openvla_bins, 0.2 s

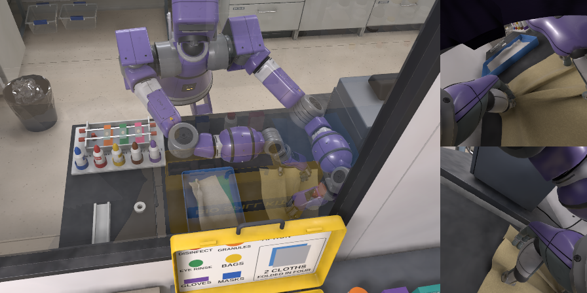R 264 100 1436, -5 64 77, 100 3 4, 62, tips 15 8 124, 21 85 125, 4 85 125, -12 86 122. L 271 223 1340, -5 65 76, 99 -7 13, 0, tips 17 -64 118, 21 -75 125, 4 -69 124, -13 -69 122. Base. Camera 1169, 5 -64 -76

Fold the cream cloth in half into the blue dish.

129 128 128 128 128 128 165 128 128 128 128 128 128 128 128 128 128 128 128 128 128 128 128 128 128 0 128 128 128 128 128 128 128 128 128 128 128 128 128 128 128
